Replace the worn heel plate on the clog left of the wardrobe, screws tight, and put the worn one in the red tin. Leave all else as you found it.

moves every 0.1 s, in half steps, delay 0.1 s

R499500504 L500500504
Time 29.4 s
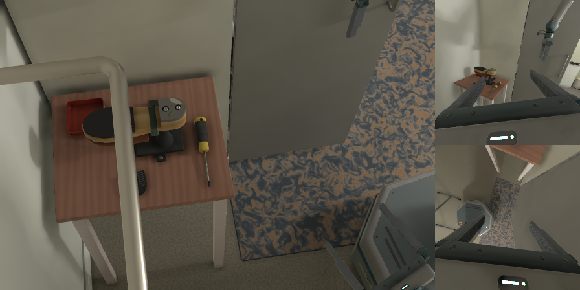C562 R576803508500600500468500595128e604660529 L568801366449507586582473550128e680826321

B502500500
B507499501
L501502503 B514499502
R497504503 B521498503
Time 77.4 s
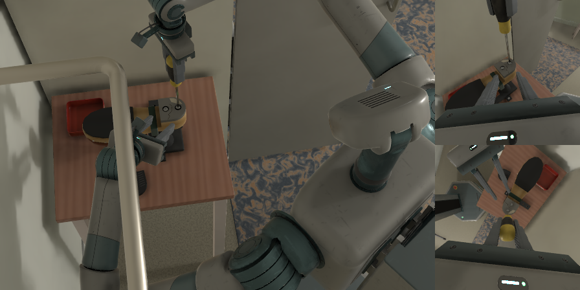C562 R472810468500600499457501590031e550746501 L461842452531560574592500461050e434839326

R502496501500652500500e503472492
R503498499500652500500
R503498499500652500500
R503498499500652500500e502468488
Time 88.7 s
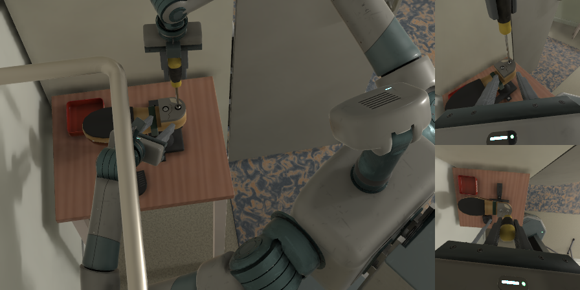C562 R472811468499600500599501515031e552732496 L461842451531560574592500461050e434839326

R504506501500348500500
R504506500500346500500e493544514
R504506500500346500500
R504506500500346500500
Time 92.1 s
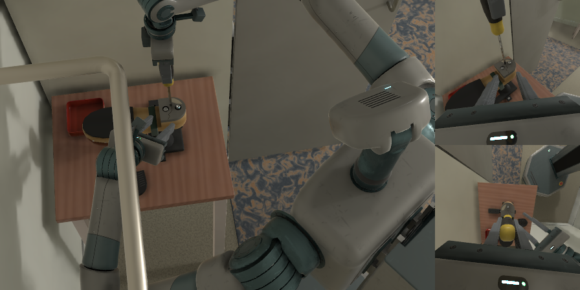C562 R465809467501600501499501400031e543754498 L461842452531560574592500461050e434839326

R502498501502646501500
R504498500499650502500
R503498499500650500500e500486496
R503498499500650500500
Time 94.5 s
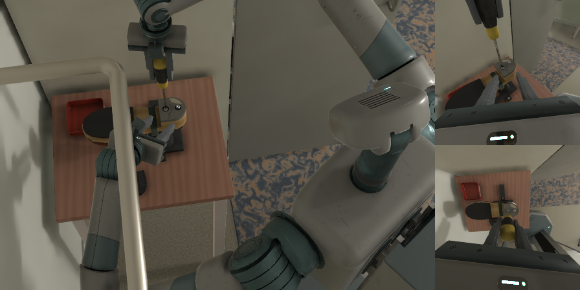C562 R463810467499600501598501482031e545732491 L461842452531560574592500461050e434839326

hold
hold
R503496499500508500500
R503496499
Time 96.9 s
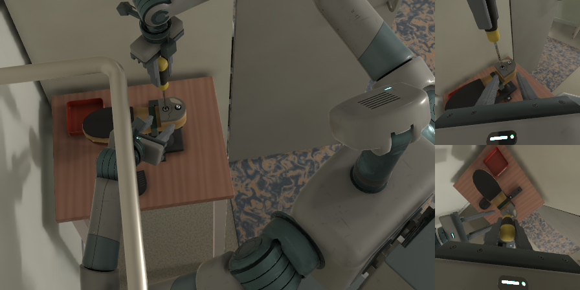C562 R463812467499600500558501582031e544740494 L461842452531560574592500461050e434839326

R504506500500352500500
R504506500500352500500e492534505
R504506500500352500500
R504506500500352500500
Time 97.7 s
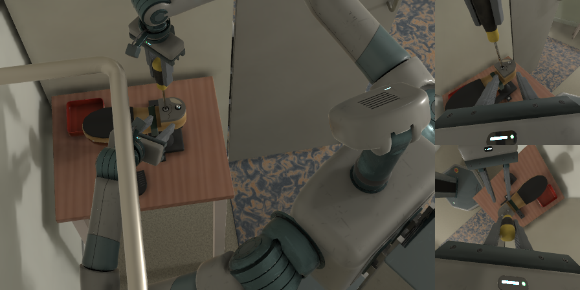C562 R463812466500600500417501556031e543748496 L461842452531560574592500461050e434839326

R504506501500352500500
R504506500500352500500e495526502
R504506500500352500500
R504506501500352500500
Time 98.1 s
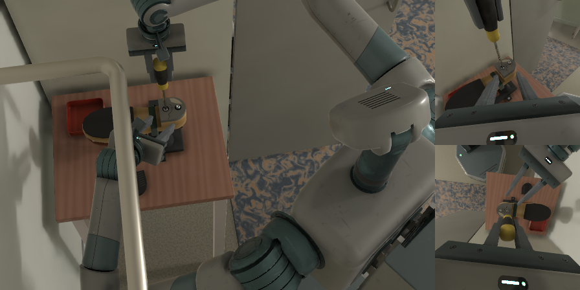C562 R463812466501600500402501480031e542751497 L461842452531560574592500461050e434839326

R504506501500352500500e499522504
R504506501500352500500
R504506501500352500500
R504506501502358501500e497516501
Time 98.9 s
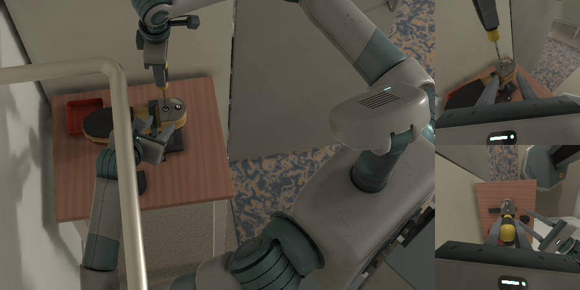C562 R463812467500600501495501400031e542755497 L461842452531560574592500461050e434839326

R504492500502624501500e500484496
R505494498502642501500e500482496
R504496500500648500500
R503498499500650500500e500486496
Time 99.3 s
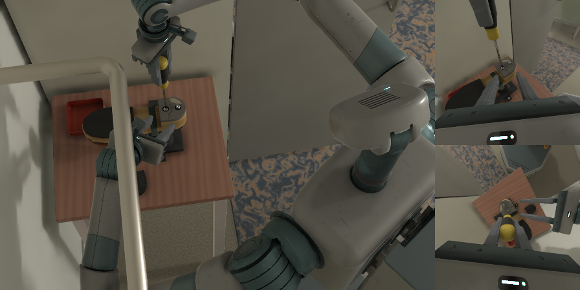C562 R464811467501600501437501422031e542753497 L461842452531560574592500461050e434839326

R502498501500652500500
R503498499500652500500e501484496
R504498500500652500500
R504496500500652500500e503480497
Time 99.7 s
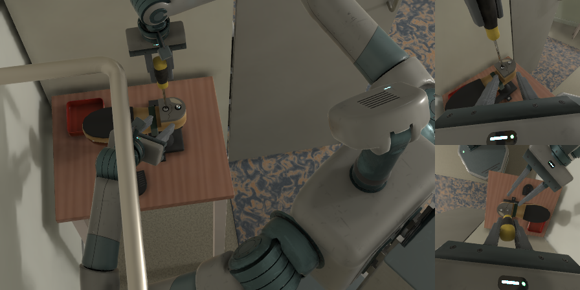C562 R463811467501600500400501494031e542750496 L461842452531560574592500461050e434839326

R504498500500652500500
R503498499500652500500
R503498499500652500500e502478494
R503498499500652500500
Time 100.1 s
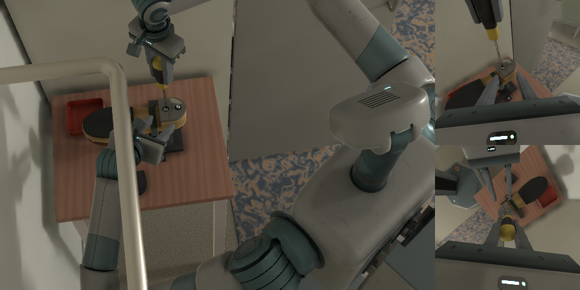C562 R463811467501600500428501569031e543747496 L461842452531560574592500461050e434839326

R503496499500652500500
R503496499500652500500e503476492
R504496500500652500500
R504498500500652500500e503470491
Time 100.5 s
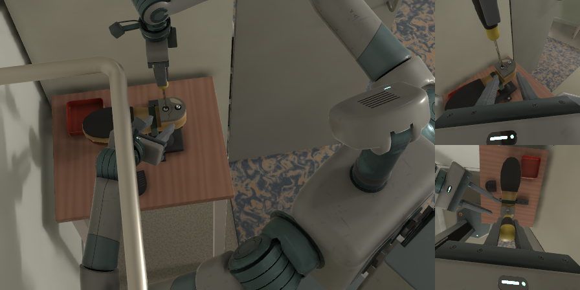C562 R463811466500600499503501600031e544743495 L461842452531560574592500461050e434839326

R504498500500652500500
R502498501499652502500
R502498501500652500500e502472488
R502496501499652502500
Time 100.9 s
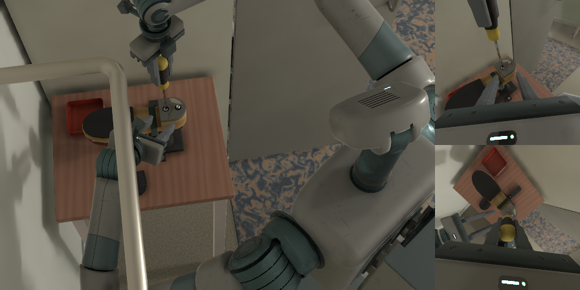C562 R463811466499600500575501566031e544738494 L461842452531560574592500461050e434839326

R502496501500652500500e499464480
R504498500500646500500
R504504500500608500500
R504510501500554500500
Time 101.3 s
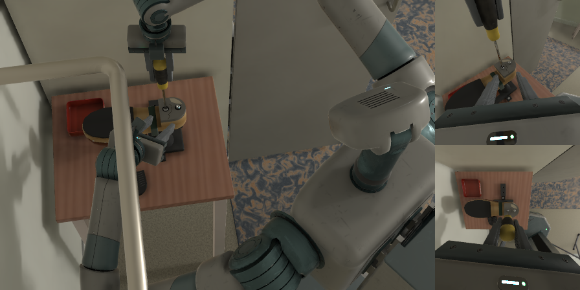C562 R463811466499600500600501490031e545733491 L461842452531560574592500461050e434839326

R502510501499480502500e496514505
R504508500500416500500e496528511
R504506500500374500500e496536516
R504506500500356500500
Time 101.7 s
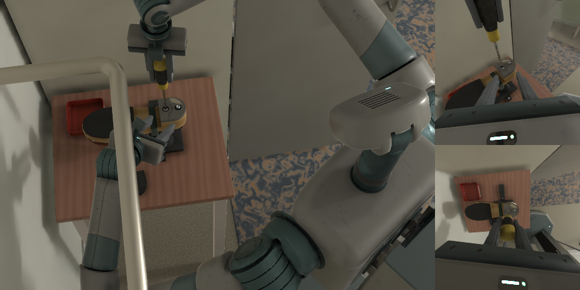C562 R463812466499600501600501499031e545732491 L461841452531560574592500461050e434839326

R504506501498348499500
R504506501498346499500e494544515
R504506500498346499500
R504506500500346500500
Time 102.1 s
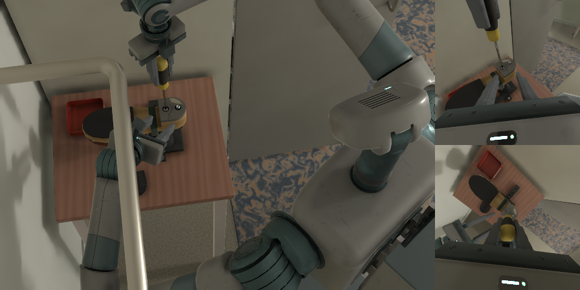C562 R463812467499600500570501572031e545738494 L461842452531560574592500461050e434839326

R504506500500346500500e491536507
R504506500500352500500
R504506500500390500500
hold
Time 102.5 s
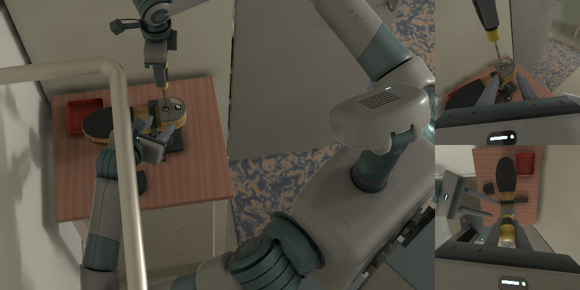C562 R463812466500600500496500600031e544742495 L461842452531560574592500461050e434839326

hold
hold
hold
hold
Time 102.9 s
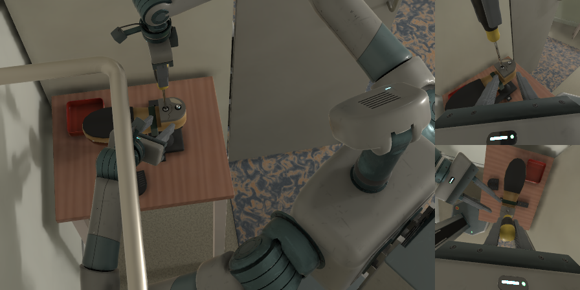C562 R463812466500600500478500598031e544744496 L461842452531560574592500461050e434839326

R504506501498452499500
R504506501498406499500e492526504
R504506501500368500500
R504506500500352500500e490530503
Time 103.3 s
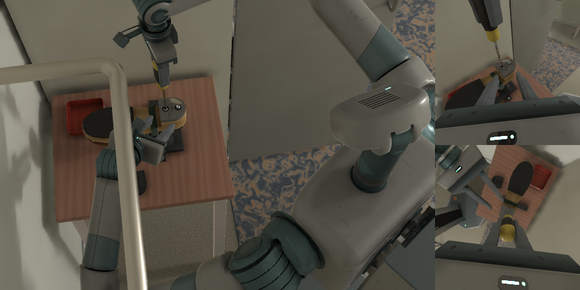C562 R463812467500600499453501588031e544745496 L461842452531560574592500461050e434839326

R504506500500348500500
R504506500500346500500e491526501
R504506500500344500500
R504506500500344500500e493526502
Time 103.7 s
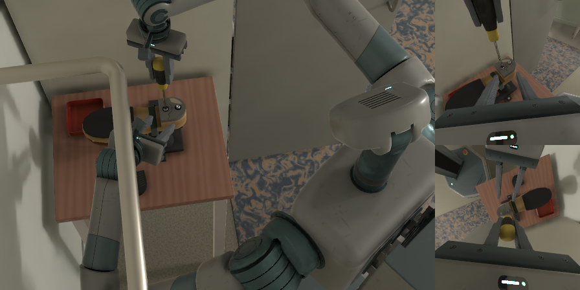C562 R463812467500600500404500527031e543749496 L461842451531560574592500461050e434839326

R504506500500344500500
R504506501500346500500e497524503
R504506501500346500500
R504506501500346500500e494518500
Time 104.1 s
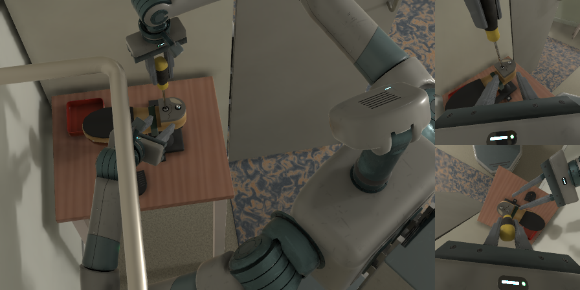C562 R463812467500600500415501447031e542752497 L461842452531560574592500461050e434839326

R504506501500344500500
R504506501500352500500
R504498501500390500500
R504492500500444500500
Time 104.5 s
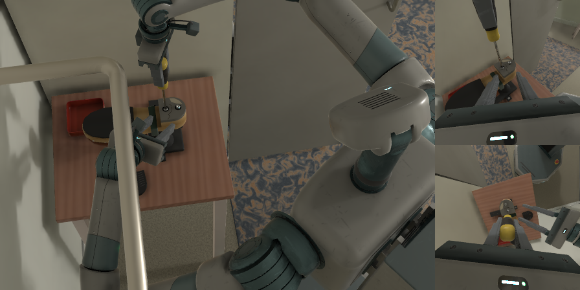C562 R463812467500600501481501402031e542754497 L461842451531560574592500461050e434839326

R504490500500518500500e499490497
R504490500500582500500e498482495
R504492500502624501500
R504494500502642501500
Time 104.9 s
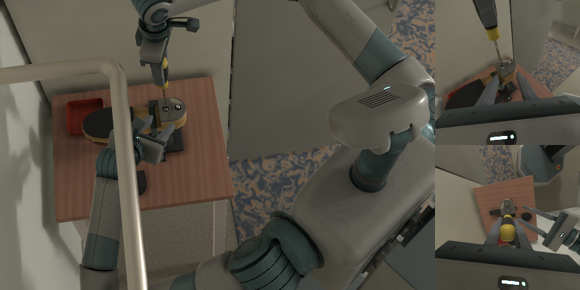C562 R463811467500600500472501404031e542754497 L461842452531560574592500461050e434839326

R503496499500648500500e498486495
R503498499500652500500
R503498499500652500500
R504498500500652500500e500484496
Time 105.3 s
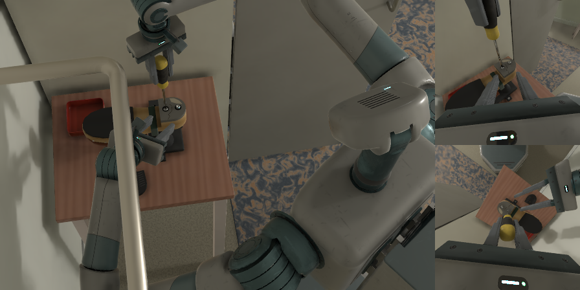C562 R463811467501600500411501454031e542751497 L461842452531560574592500461050e434839326

R504496500500652500500
R504496500500652500500e503480497
R504498500500652500500
R503498499500652500500e502478494
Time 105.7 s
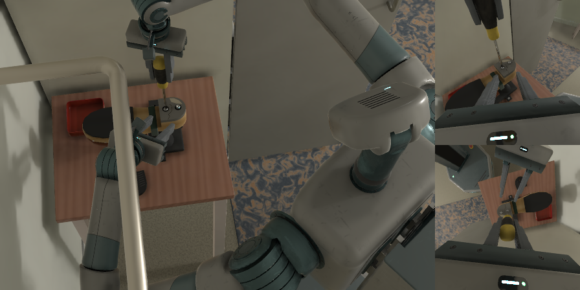C562 R464811467501600500406501535031e543748496 L461842452531560574592500461050e434839326

R503498499500652500500
R503498499500652500500e503476492
R503498499500652500500
R503496499500652500500e503474492
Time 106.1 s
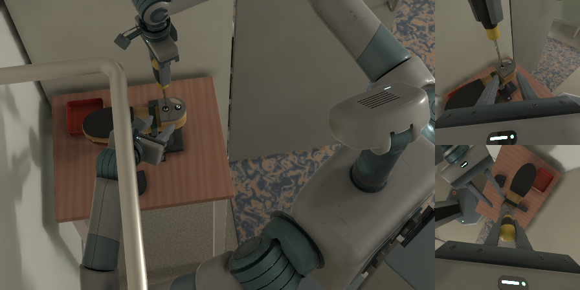C562 R463811467500600500462500593031e544744496 L461842452531560574592500461050e434839326

R504498500500652500500
R502496501500652500500e502472490
R504498500500652500500
R502498501499652502500e500468487
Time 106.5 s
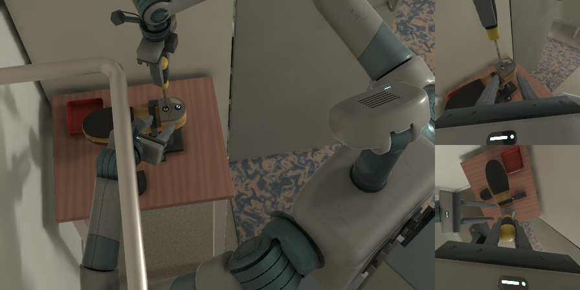C562 R463811466500600500543500590031e544740494 L461842452531560574592500461050e434839326

R503496499499652502500
R504496501499652502500
R504496500500652500500e499466480
R504498501500646500500
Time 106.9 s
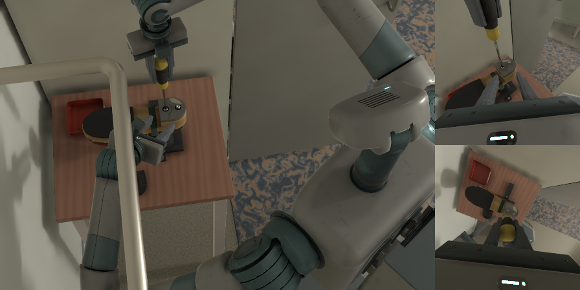C562 R463811466499600500596501530031e545735493 L461842452531560574592500461050e434839326

R502506501500608500500
R502510501499554502500
R504510500499480502500e496512505
R504506500499416502500e497528514
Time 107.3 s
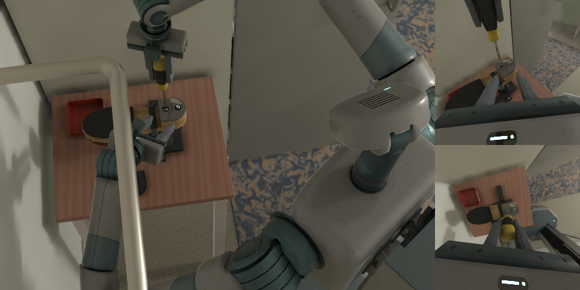C562 R463812467499600501597501476031e545730490 L461842451531560574592500461050e434839326

R503506499500374500500
R502506501500354500500e493548519
R502506501500348500500
R504506500498346499500e494542515
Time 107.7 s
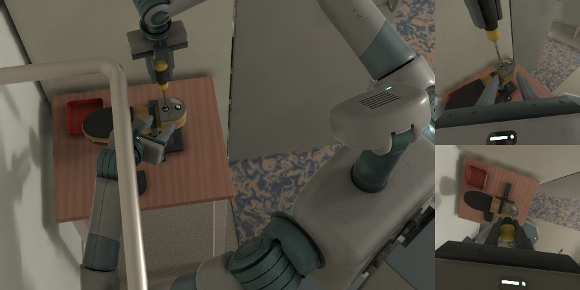C562 R463812466499600500593501538031e545734492 L461842452531560574592500461050e434839326

R504506500498346499500
R504506500500346500500
R504506500500346500500e494540511
R504506500500346500500
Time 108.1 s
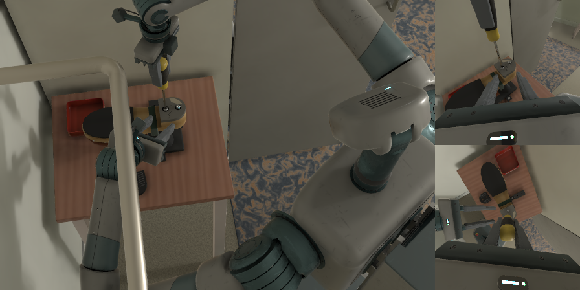C562 R463812466499600500535500594031e544740494 L461842452531560574592500461050e434839326

R504506500498346499500e493536508
R504506500500344500500
R504506500500344500500e492532505
R504506500500344500500
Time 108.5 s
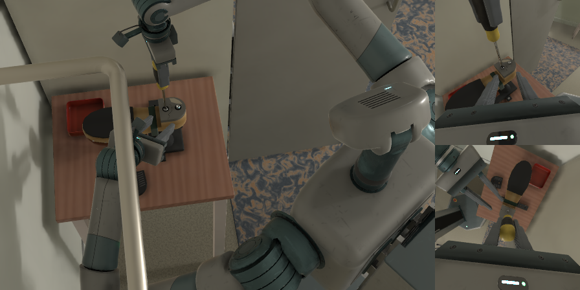C562 R463812466500600500455500589031e544744496 L461842452531560574592500461050e434839326

R504506501500344500500
R504506501500346500500e492530504
R504506501500346500500
R504506501500346500500e495524502
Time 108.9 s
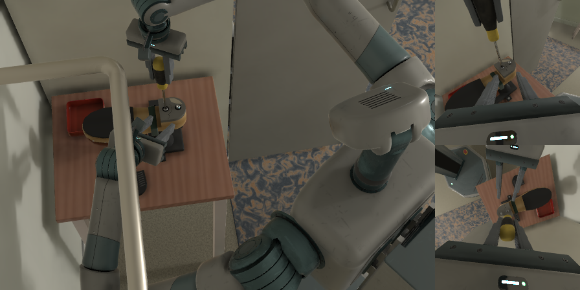C562 R463812466501600500404501526031e543748496 L461842452531560574592500461050e434839326

R504506501500344500500
R504506500500344500500e497524503
R504506501502344501500
R504506500502346501500
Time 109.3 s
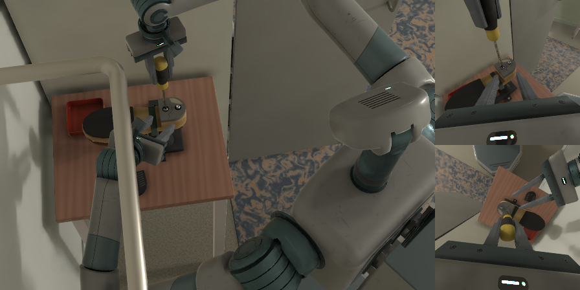C562 R463812467501600500415501447031e542751497 L461842451531560574592500461050e434839326

R504506501500346500500e499524504
R504506501500352500500
R504498501500390500500
R504492501500444500500
